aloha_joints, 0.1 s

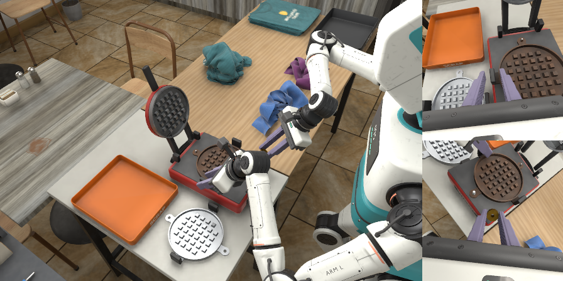R joints 93 24 -88 128 -118 91 -112, 424 -21 928, 53 13 -84, 53 -82 20, 28. L joints 54 34 -49 113 -142 89 44, 575 135 903, 63 -13 -77, -21 -98 0, 36. Torso joints 298. Base. Camera 298 689 1770, 27 -61 -74, -93 -37 -4
[0.938, 0.595, -0.861, 1.970, -2.485, 1.549, 0.769, 0.28, 1.631, 0.426, -1.538, 2.235, -2.065, 1.580, -1.963, 0.22, 0.298, 0.000, 0.000, 0.000]

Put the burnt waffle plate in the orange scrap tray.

[0.938, 0.595, -0.861, 1.970, -2.485, 1.549, 0.769, 0.00, 1.631, 0.426, -1.537, 2.235, -2.065, 1.580, -1.962, 0.00, 0.298, 0.000, 0.000, 0.000]
